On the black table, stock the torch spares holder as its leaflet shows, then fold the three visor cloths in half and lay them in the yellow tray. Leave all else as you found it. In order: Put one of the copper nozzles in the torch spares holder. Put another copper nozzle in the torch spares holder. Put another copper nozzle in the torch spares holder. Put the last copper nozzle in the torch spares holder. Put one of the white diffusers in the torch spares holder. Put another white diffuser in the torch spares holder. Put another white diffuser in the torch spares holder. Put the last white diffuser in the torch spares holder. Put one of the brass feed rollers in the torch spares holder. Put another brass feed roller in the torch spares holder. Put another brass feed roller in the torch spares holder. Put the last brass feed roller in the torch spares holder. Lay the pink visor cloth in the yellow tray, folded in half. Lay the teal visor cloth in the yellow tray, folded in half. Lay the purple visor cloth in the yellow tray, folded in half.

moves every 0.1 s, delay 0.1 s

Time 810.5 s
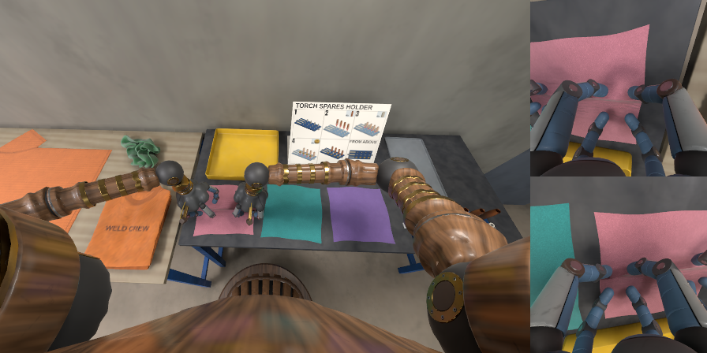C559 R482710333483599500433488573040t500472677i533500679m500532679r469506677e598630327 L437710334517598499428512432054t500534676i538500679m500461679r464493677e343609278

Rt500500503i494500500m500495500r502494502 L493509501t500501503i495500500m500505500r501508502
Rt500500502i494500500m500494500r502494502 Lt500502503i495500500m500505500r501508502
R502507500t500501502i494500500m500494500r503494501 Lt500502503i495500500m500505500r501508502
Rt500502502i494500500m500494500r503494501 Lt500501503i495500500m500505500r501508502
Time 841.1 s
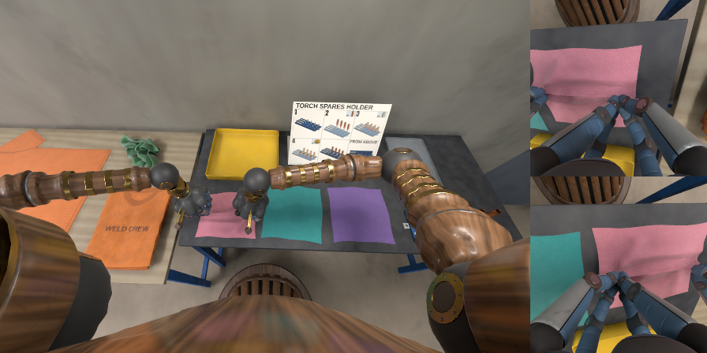C559 R483702323483599501435488575000t500490680i508501683m498510684r487502680e599624330 L438702326518598499427513433000t500509681i508499683m498490681r490501678e340592284

Lt500477485i469501474m502532478r526499482
Lt500476484i467501472m502533476r528499481
Lt500479486i471501477m501529480r523498484
Lt500484489i476502483m501523484r518498488
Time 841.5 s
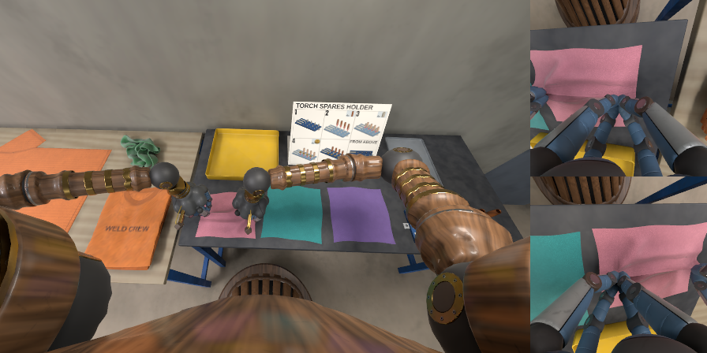C559 R483702323483599501435488575000t500490680i508501683m498510684r487502680e599624330 L438702326518598499427513433000t500509680i509499681m498490680r490501678e340592284

Lt500489493i484502489m502516490r510498493
Lt500496497i493502495m502506496r502497499
Li493503495r502497499
Lm502507496r502497499
Lt500495497m502507496
Li492503496m502507496
hold
Lm502507496
Li492503495r502498498
hold
Li493503495
Lt500496497i493503496r502498499
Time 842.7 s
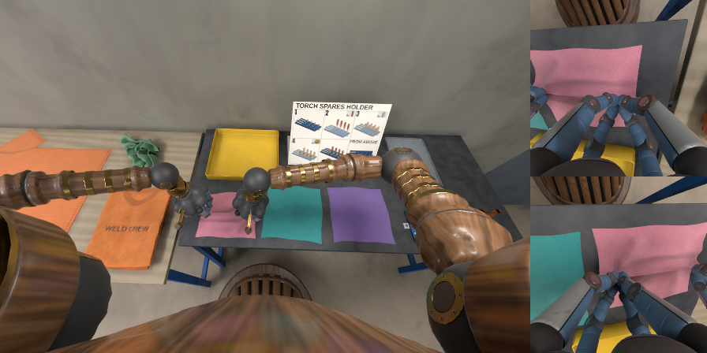C559 R483702323483599501435488575000t500490680i508501683m498510684r487502680e598624330 L438702326518598499427513433001t500510680i512499680m499489680r487500677e340592284

hold
Lm502506496
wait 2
Li493503496r502499499
hold
Lm501505497
hold
Lt500501500i500503499m501498500r495499502
Lt500499500i498503499m501501500r497499502
Lt500499499i498503499m501501500
Lr501500500
